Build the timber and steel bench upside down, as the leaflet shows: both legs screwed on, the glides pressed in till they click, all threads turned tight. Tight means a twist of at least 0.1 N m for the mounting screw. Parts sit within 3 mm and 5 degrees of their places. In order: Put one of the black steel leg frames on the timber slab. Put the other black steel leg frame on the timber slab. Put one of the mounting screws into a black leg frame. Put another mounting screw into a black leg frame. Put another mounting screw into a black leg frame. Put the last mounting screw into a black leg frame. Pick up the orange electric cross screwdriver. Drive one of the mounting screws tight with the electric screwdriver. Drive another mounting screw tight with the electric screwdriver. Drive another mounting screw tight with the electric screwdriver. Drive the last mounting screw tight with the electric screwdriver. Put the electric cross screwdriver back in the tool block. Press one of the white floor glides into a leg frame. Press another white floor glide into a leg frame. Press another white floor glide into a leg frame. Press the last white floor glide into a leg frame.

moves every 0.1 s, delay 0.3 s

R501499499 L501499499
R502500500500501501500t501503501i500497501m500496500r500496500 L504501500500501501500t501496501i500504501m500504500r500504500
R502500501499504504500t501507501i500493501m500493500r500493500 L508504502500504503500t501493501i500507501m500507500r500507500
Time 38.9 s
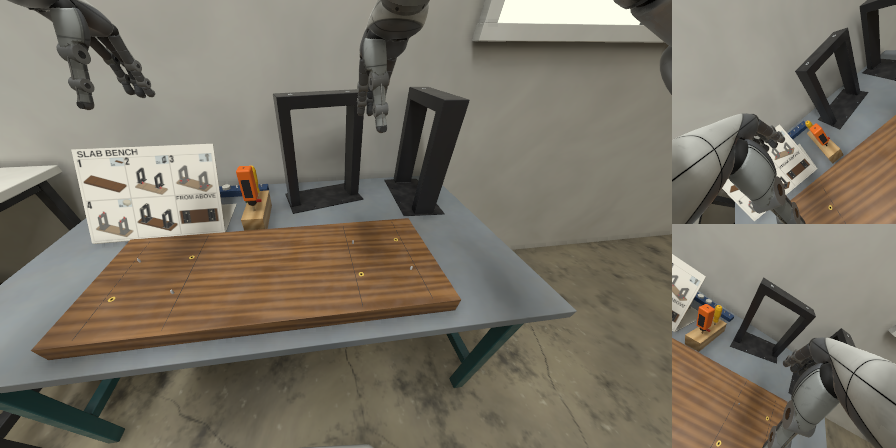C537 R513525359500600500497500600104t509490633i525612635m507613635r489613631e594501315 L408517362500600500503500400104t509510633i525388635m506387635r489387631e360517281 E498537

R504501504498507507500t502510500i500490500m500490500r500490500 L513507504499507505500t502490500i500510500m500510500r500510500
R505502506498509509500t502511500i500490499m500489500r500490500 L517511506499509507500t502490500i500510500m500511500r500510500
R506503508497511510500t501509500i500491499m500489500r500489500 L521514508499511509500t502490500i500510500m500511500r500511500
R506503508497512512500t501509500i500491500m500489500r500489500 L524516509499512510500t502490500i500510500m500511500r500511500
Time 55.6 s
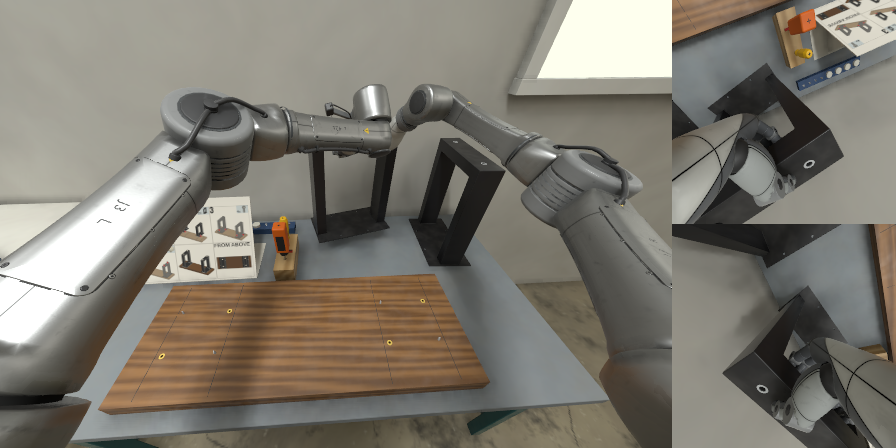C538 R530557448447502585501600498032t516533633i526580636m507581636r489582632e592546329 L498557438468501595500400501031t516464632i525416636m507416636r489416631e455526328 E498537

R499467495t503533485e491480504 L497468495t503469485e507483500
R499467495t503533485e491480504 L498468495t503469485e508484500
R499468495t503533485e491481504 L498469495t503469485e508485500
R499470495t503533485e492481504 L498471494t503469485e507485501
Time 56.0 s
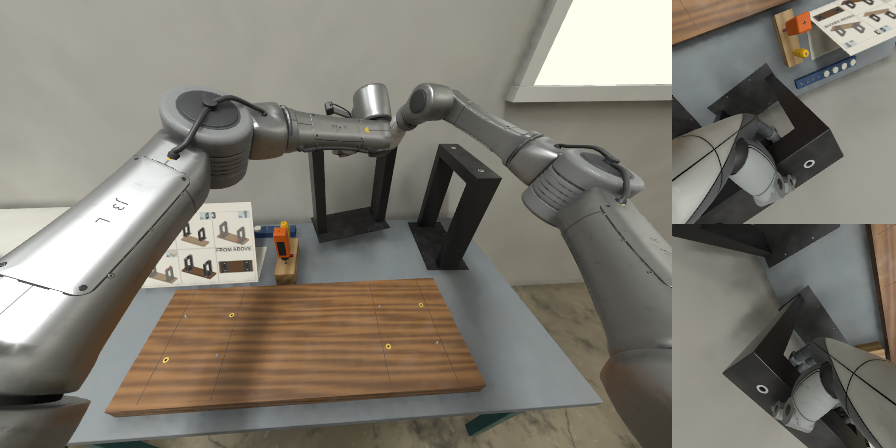C538 R530557448447502585501600499032t516533633i526580636m507581636r489582632e592545329 L498556438468501595500400501032t516464632i525416636m507416636r489416631e455525328 E498537

R499470495t503533485e492480503 L498470494t503469485e507484501
R499470495t503533485e492480503 L498470494t503469485e507484500
R499471494t503533485e492482504 L497472494t503469485e507486500
R499475494t503533485e492486504 L497476494t503469485e507489501
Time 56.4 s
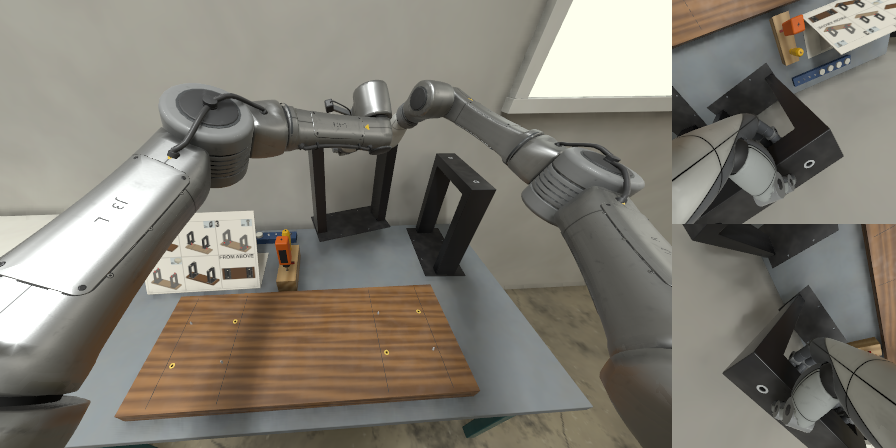C538 R530556448447502585501600499032t516533633i526580636m507581636r489582632e592545329 L498555438468501595500400501031t516464632i525416636m507416636r489416631e455525328 E498537

R499473495t503533485e491485504 L498475495t503469485e507488501
R499471495t503533485e491482504 L498472495t503469485e507486501
R499469494t503533485e492481504 L498470494t503469485e507484501
R499470494t503533485e492481504 L497470493t503469485e507484501
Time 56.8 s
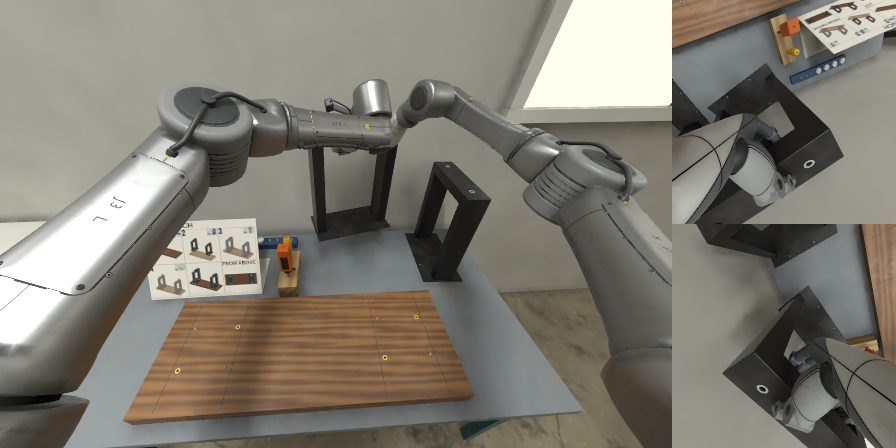C538 R530555448447502585501600499032t516533633i526580636m507581636r489582632e592545329 L498555438468501595500400501032t516464632i525416636m507416636r489416631e455525328 E498537

R499470494t503533485e491481504 L497470493t503469485e507484500
R499472494t503533485e491483504 L497473494t503469485e508487500
R499473494t503533485e491484504 L498474494t503469485e508489501
R499473495t503533485e491483504 L498474494t503469485e508488501
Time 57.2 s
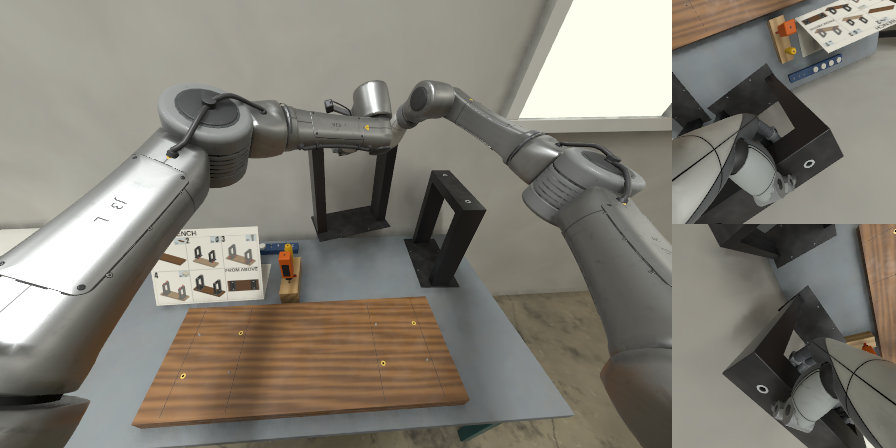C538 R530556448447502585501600499032t516533633i526580636m507581636r489582632e592545329 L498555438468501595500400501031t516464632i525416636m507416636r489416631e455525328 E498537

R499473495t503533485e491484504 L498474494t503469485e508487501
R499472494t503533485e491483504 L497473494t503469485e508487501
R499471494t503533485e491482504 L497472493t503469485e508486501
R499472494t503533485e491483504 L497473493t503469485e508487501
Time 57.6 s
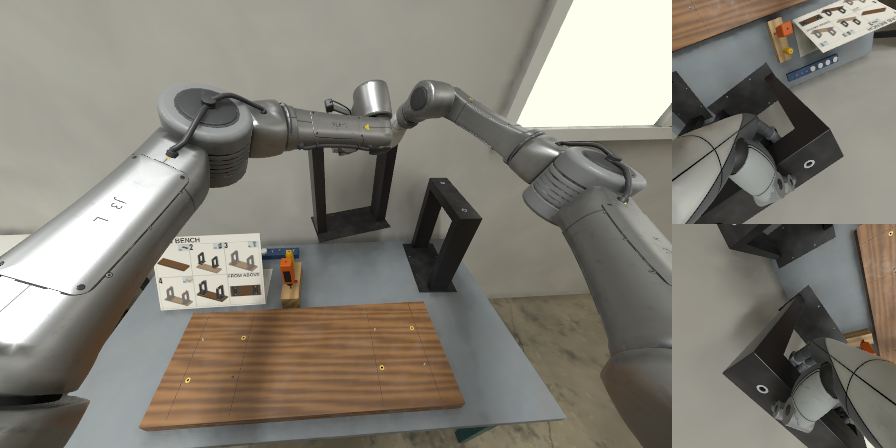C538 R530556448447502585501600498032t516533633i526580636m507581636r489582632e592545329 L498555438468501595500400501032t516464632i525416636m507416636r489416631e455525327 E498537

R499473494t503533485e491485504 L498474493t503469485e508488501
R499476494t503533485e492486504 L498477494t503469485e508489502
R499480494t503533485e492489504 L498482494t503469485e507492501
R499486494t503533485e492496503 L497488494t503469485
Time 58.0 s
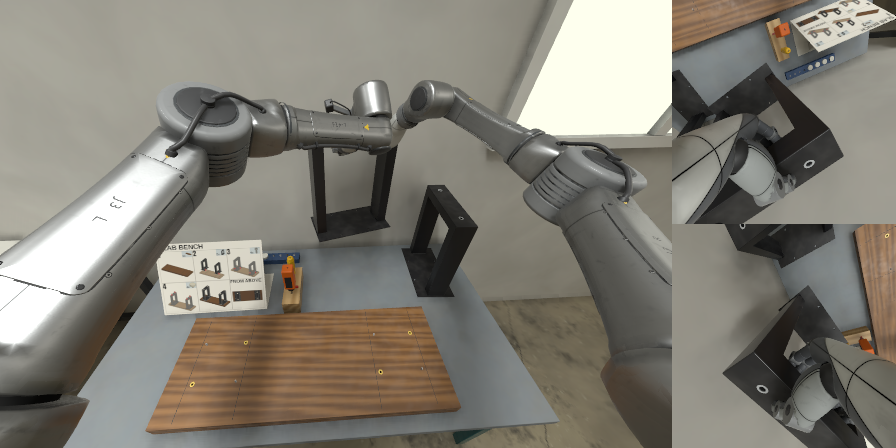C538 R530556448447502585501600499032t516533633i526580636m507581636r489582632e592545329 L498555437468501595500400501032t516464632i525416636m507416636r489416631e455525327 E498537

Rt503533485e491501504 Lt503469485
R498492495t503533485 L497493494t503469485
Rt503533485 Lt503469485
Rt503533485 Lt503469485
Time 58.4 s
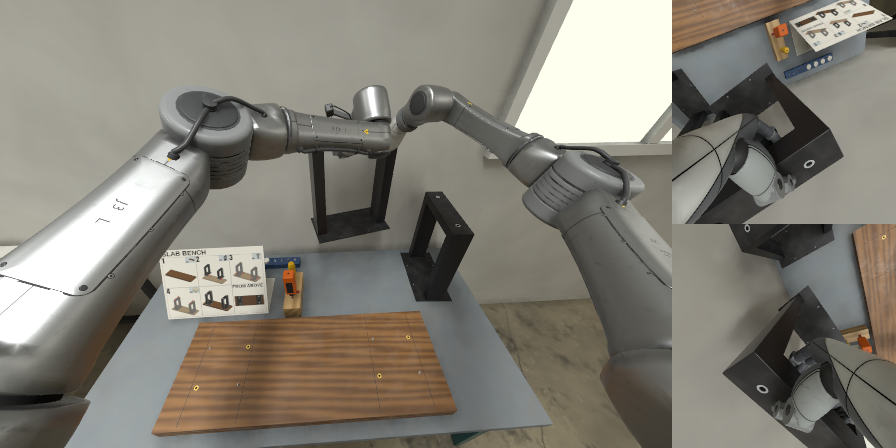C538 R530558447447502585501600499032t516533633i526580636m507581636r489582632e593547329 L498557438468501595500400501032t516464632i525416636m507416636r489416631e454527328 E498537

Rt503533485 Lt503469485
Rt503533485 Lt503469485 B499499502
Rt503533485 Lt503469485 B496497510
Rt503533485 Lt503469485 B492493522
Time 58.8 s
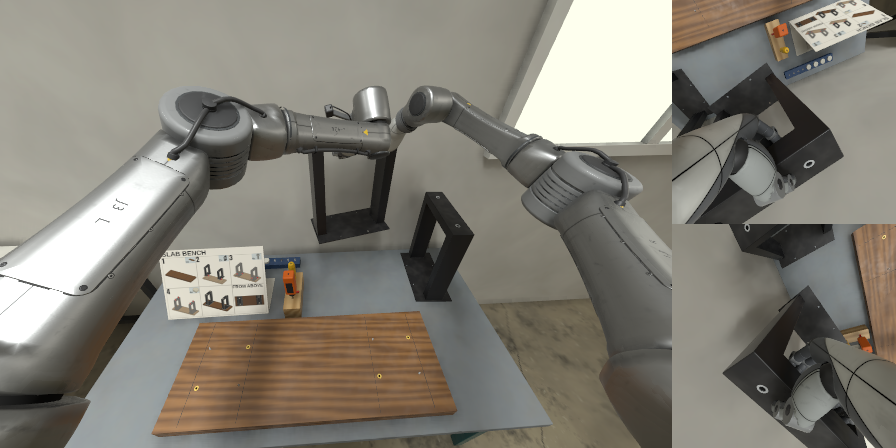C538 R530558447447502585501600498032t516533633i526580636m507581636r489582632e593547328 L498558437468501595500400501031t516464632i525416636m507416636r489416631e454527327 E498537

Rt503533485 Lt503469485 B488489535
Rt503533485 Lt503469485m500520495 B483486546
Rt503533485 Lt503469485 B480483556
Rt503533485 L495491491t503469485 B477479564
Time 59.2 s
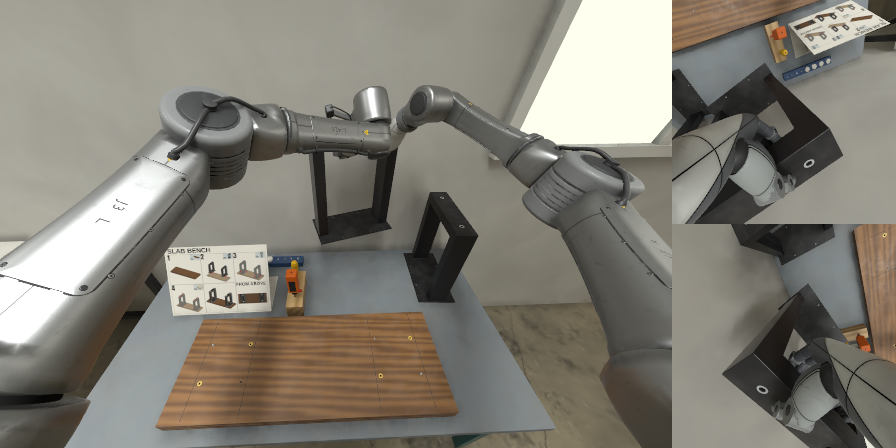C538 R530558447447502585501600498032t516533633i526580636m507581636r489582632e591547328 L498558437468501595500400501032t516464632i525416636m506416636r489416631e452527325 E498537

Rt503533485 Lt503469485r500506499 B475477570
R501492493t503533485 Lt503469485 B473475575
R501492493501500501500t503533485 Lt503469485 B472474578
Rt503533485 Lt503469485 B472474578
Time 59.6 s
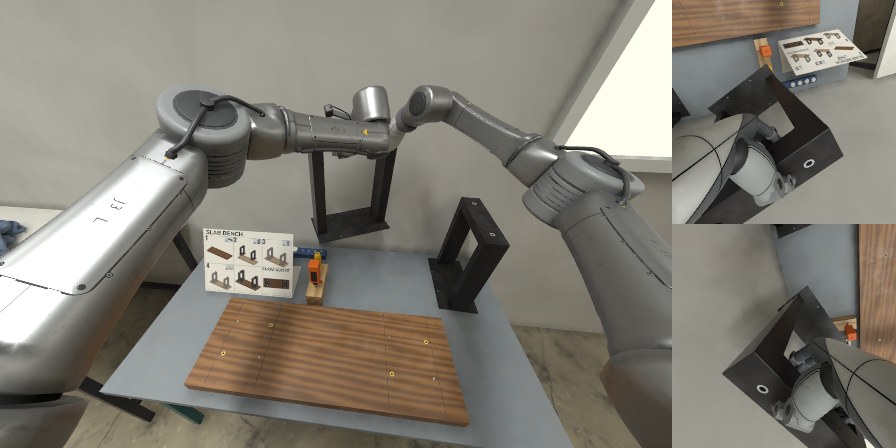C538 R529558447447502585502600499031t516533633i526580636m507581636r489582632e591547329 L497557437468501595500400501032t516463632i525416636m507416636r489415631e452526324 E498537

Rt503533485 Lt503469485 B473475576
R499491494t503533485 Lt503469485 B474477572
Rt503533485 Lt503469485 B476479566
Rt503533485 Lt503469485 B479481559
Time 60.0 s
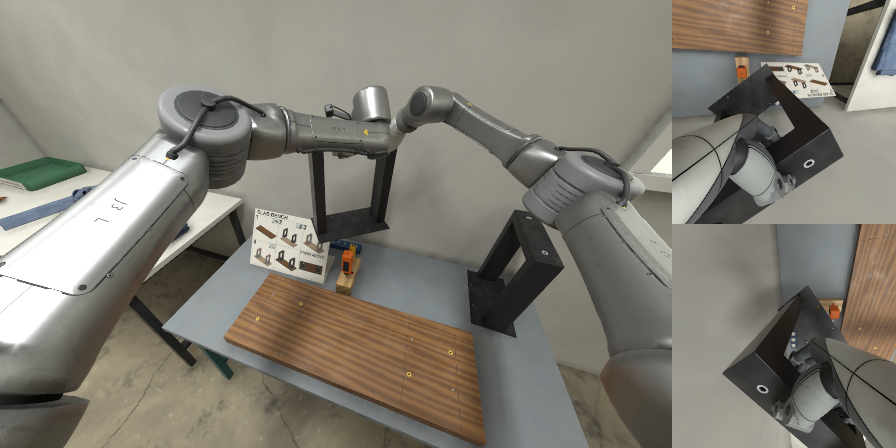C538 R530558447447502585501600499031t516533633i526580636m507581636r489582632e591548329 L498557437468501595500400501031t516463632i525416636m507416636r489415631e452527325 E498537

Rt503533485 Lt503469485 B483484549
Rt503533485 Lt503469485 B486488538
Rt503533485 Lt503469485 B490492526
Rt503533485 Lt503469485 B495496514
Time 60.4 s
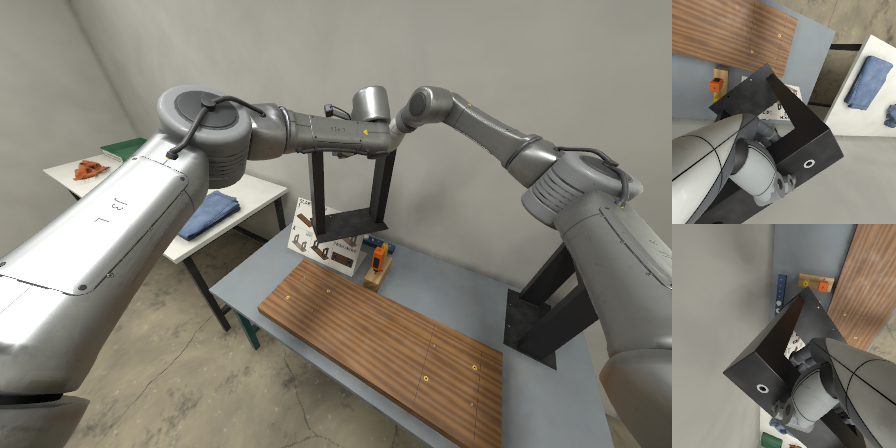C538 R530558447447502585501600499031t516533633i526581636m507581636r488582632e592548330 L497557438468501595500400501031t516464632i525416636m507416636r489415631e454527327 E498537

R500491495t503533485 Lt503469485
Rt503533485 L498494495t503469485
Rt503533485 Lt503469485
Rt503533485 Lt503469485
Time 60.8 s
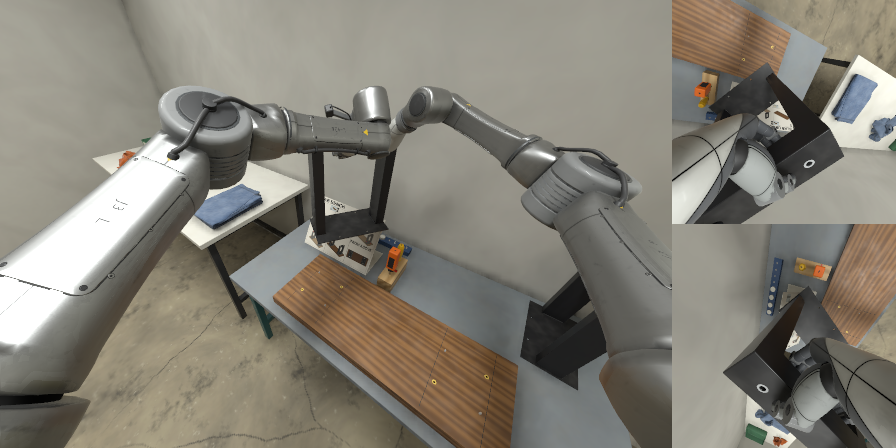C538 R530558448447502585501600499031t516533633i526581636m506581636r488582632e592548329 L498557438468501595500400501032t516464632i525416636m507416636r489415631e454527328 E498537

Rt503533485 Lt503469485
Rt503533485 Lt503469485
Rt503533485 Lt503469485
Rt503533485 Lt503469485
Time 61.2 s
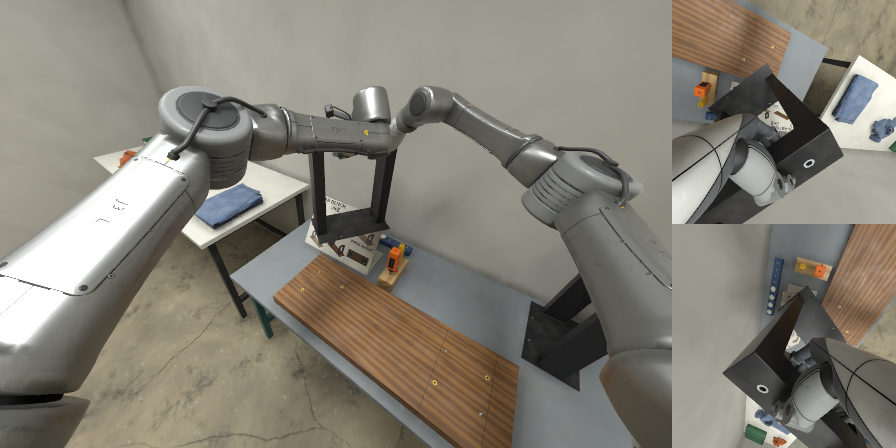C538 R530558447447502585501600499031t516533633i526580636m507581636r488582632e593548328 L498558437468501595500400501031t516463632i525416636m507416636r489415631e454527327 E498537

Rt503533485 Lt503469485
R499493494500500500500t503533485 L498493494500500500500t503469485
R497494493501499500500t503533485 L497494492501499500500t503469485
R495496491501498500500t503533485 L495496488502498500500t503469485
